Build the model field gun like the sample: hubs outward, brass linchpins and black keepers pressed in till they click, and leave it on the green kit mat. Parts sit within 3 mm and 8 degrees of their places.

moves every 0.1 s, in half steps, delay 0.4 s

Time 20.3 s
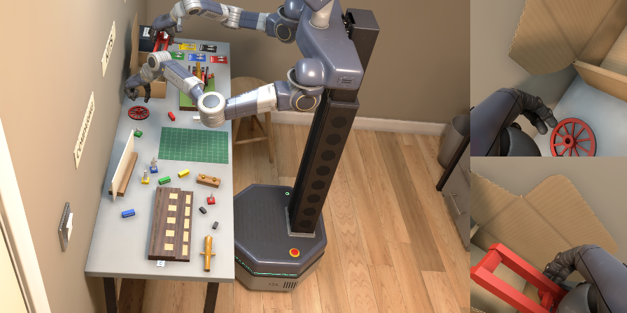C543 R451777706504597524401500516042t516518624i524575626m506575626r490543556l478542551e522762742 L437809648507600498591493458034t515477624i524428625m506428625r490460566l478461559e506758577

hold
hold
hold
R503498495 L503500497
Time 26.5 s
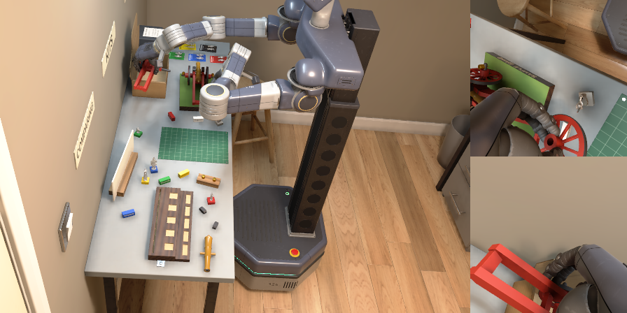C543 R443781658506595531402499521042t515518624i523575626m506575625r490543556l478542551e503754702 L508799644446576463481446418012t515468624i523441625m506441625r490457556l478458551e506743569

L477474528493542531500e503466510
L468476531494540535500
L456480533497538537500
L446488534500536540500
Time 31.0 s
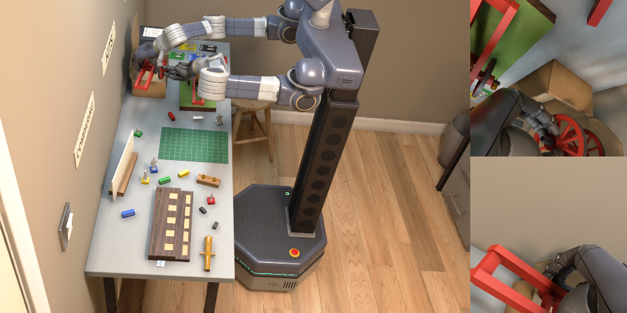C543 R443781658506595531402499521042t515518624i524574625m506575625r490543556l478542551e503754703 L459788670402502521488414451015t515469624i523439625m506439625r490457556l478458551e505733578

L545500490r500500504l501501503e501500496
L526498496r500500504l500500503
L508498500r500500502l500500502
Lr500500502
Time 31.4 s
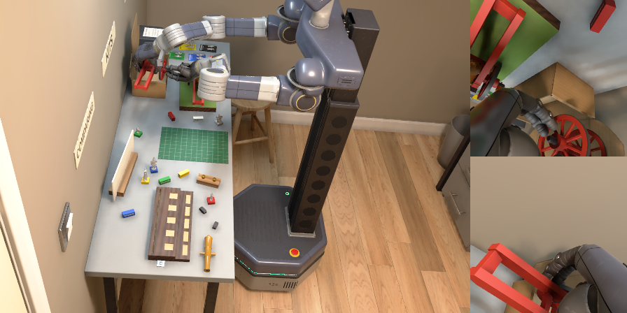C543 R443781658506595531402499521042t515517624i524574625m506575625r490543556l478542551e503754703 L464788669402502521487414450032t514477624i523430625m506430625r490458559l478460553e505733578

Lr500500502
Ll501500501
R504496501500498500500 L503500497r500501501
R510490499502488499500 L507498481500494494500r500501501
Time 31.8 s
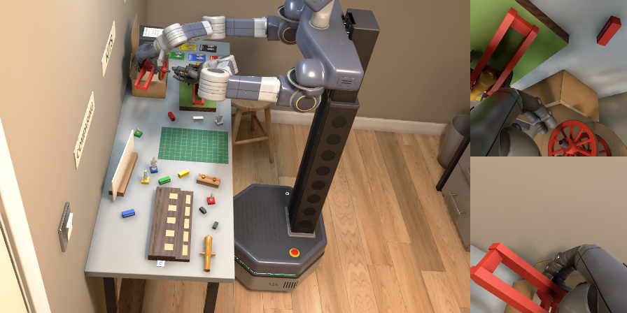C543 R443781658506595531402499521042t515518625i524574625m506575625r490543556l478542551e503754702 L469788668402502521488414451034t515478624i523428625m506429625r490459564l478460558e505733578

R516482497504478499500 L511496461498484488500l500500501
R520476498504472499500 L515494435498474482500
R520474498502468499500 L519494414499468475500
R521476493502466499500 L520494404499462471500e518470450
R520480492504466501500 L521494399501460468500
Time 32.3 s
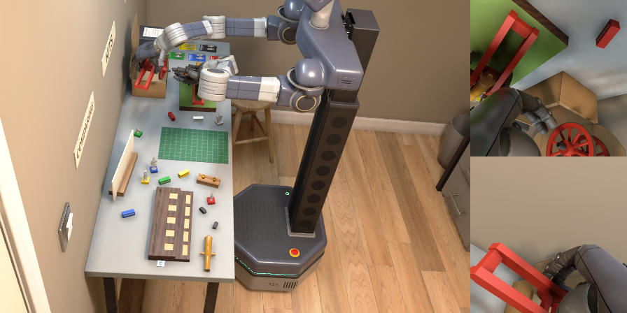C543 R443780658505595531402499517042t516518625i524574625m506575625r490543556l478542551e503754704 L470788667402504520487414450034t515478624i523428625m506429625r490460566l479460559e505732577

R518484490504466501500 L520494395503460468500
R517484488504466499500 L519494393507458469500
R519484488504466499500e505496524 L519492393509458468500e545488421
R519486488503466501500 L517492394511458469500e553490421
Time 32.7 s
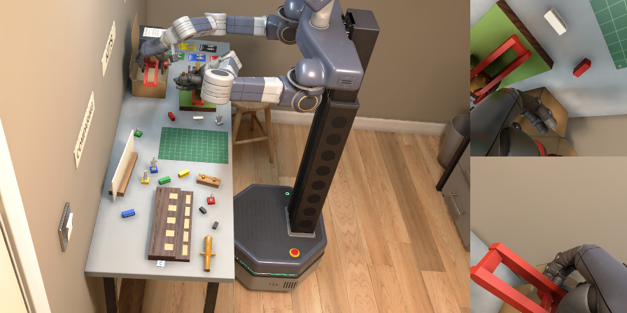C543 R447775657497594534400500493042t516518625i524574625m506575625r490543556l478542551e504754709 L473788648402522496483417448034t515478624i523428625m506429625r490460566l479461560e508727568

R517486488503466501500 L517494394512458471500e560498416
R517488486503466501500 L517494394514460472500e565524419
R516490485503466501500 L515494395517460474500e571548417
R516490485503466501500 L516496390519458475500e581540424
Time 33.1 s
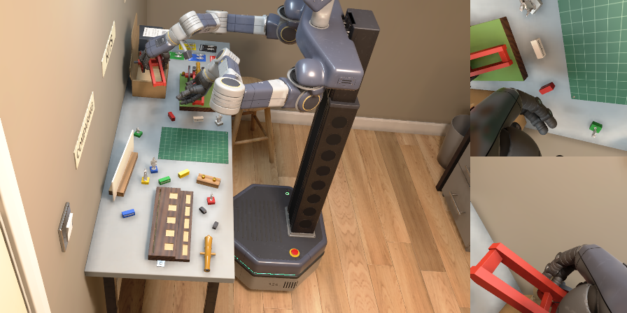C543 R450772655488593535406500467042t516518625i524574625m506575625r490543556l478542551e505754714 L478787624416546470481424438034t515478624i523428625m506429625r490460566l479461560e517724551

R514490485503466501500 L516496390520458477500
R516492485503466503500 L517494392523460478500
R515492487501466504500 L517494392526460482500e593528454
R514492485501466502500 L516496390526460483500e591528463
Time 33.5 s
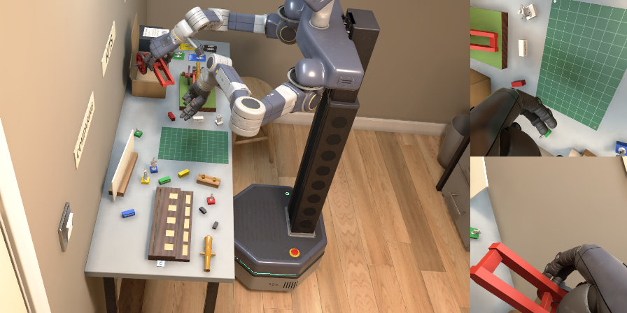C543 R453770652478592532418500443042t516518625i524574625m506575625r490543556l478542551e507754718 L483787599441566454487436424034t515478624i523428625m506429625r490460566l479461560e532729532

R514492483501466502500 L517496388526460483500e584528474
R514492483501466504500 L517496388527460485500e576528483
R514492485501466504500 L517498388528460489500e569528487
R514490485501466504500 L520498389529460491500
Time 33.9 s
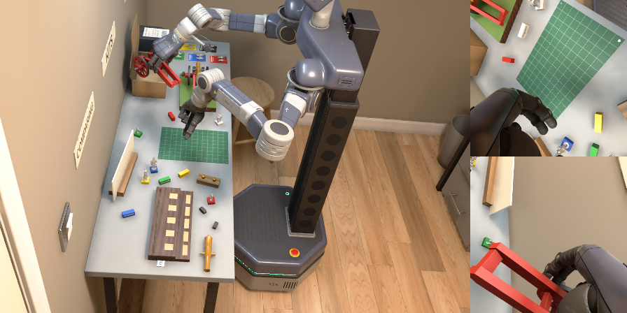C543 R456768648468591527436500424042t516518625i524574625m506575625r490543556l478542551e508756721 L487787575468583454503452412034t515478624i523428625m506429625r490460566l479461560e553735519

R514490485501466504500 L520496389529460493500
R514490485501466504500 L520496389529460497500e544526501
R512490486501466504500 L521498393527462500500e534520502
R513488488501466504500 L520498404525466501500e521514502
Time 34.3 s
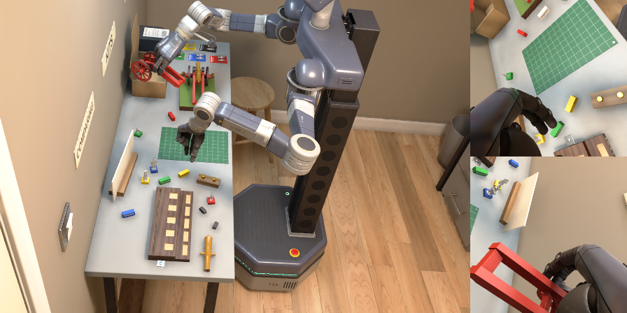C543 R458767643461590518458500409042t516518625i524574625m506575625r490543556l478542551e509757723 L492787550490594468527471408034t515478624i523428625m506429625r490460566l479461560e571742515

R513488490499470503500 L515498428519474500500
R510488491499476503500 L510498453513482500500
R507494496501486502500 L506498479506490500500
R504496501 L503498495
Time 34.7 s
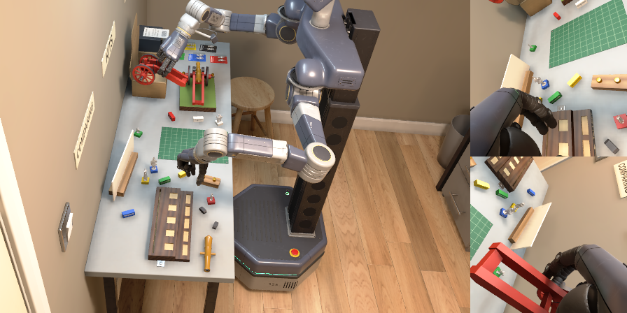C543 R461765639454589508483500401042t516518625i524574625m506575625r490543556l478542551e509758723 L496787525500599489554491416034t515478624i523428625m506429625r490460566l479461560e582748515

hold
hold
hold
hold
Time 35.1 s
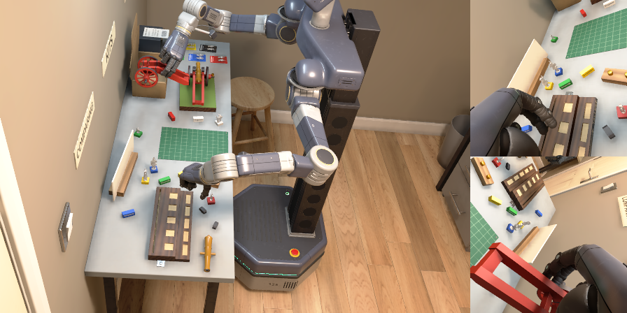C543 R462763636452588499502500400042t516518625i524574625m506575625r490543556l478542551e509758722 L499787514500600501566501425034t515478624i523428625m506429625r490460566l479461560e584750515

R503498503 L501498504
hold
hold
R503498503
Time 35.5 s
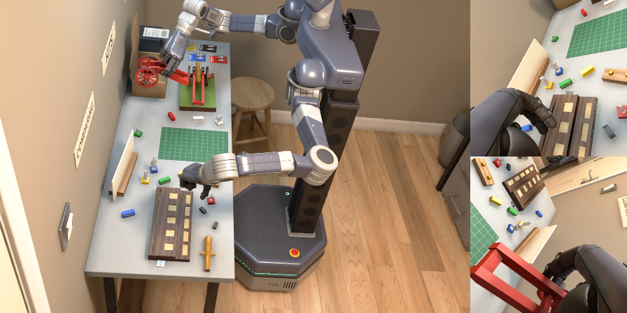C543 R462763637452588499502500400042t516518625i524574625m506575625r490543556l478542551e509758722 L499787514500600501566500425034t515478624i523428625m506429625r490460566l479461560e584750515

hold
hold
hold
hold
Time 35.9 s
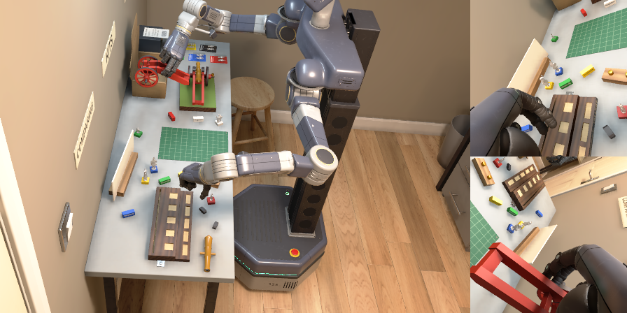C543 R462763637452588500502500400042t516518625i524574625m506575625r490543556l478542551e509758722 L498787514500600501566500425034t515478624i523428625m506429625r490460566l479461560e584750515

B498506500
B493517500
B487530500
B483541501
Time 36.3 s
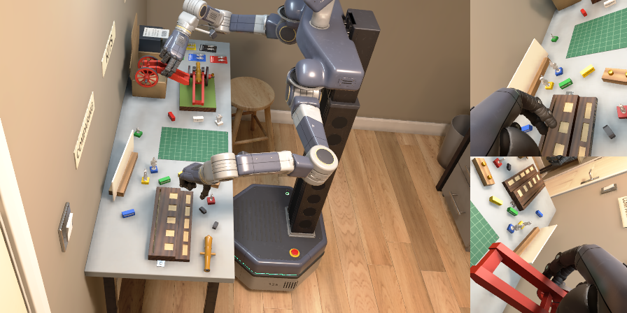C543 R462763637452588500502500400042t516518625i524574625m506575625r490543556l478542551e509758722 L498787514500600501566500425034t515478624i523428625m506429625r490460566l479461560e584750515

B480549501
B478552501
B478552500
B480548500
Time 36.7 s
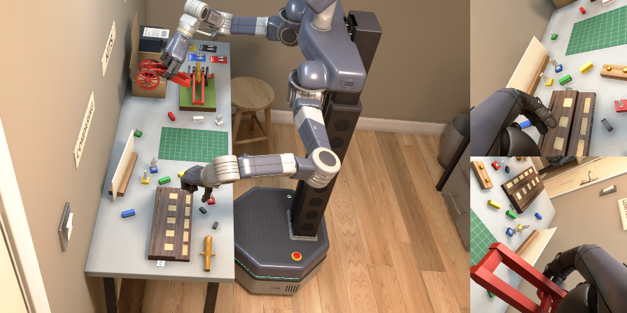C543 R465764632453588499501500400042t516518625i524574625m506575625r490543556l478542551e512758716 L501786509501600500566499425034t515478624i523428625m506429625r490460566l479461560e587750508

B483542501
B487532501
B492520500
B497508500
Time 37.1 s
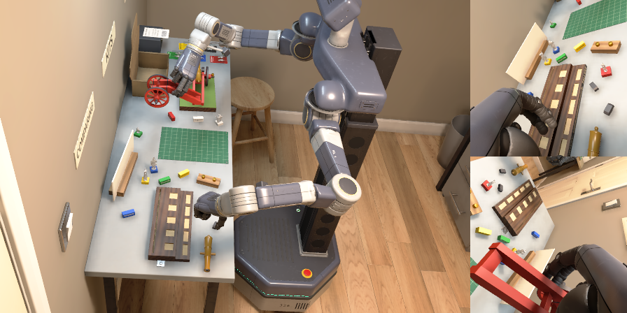C543 R476763606452588500502501400042t516518625i524574625m506575625r490543556l478542551e522758693 L512787484500600501566500425034t515478624i523428625m506429625r490460566l479461560e597750486

L499494511
hold
hold
hold
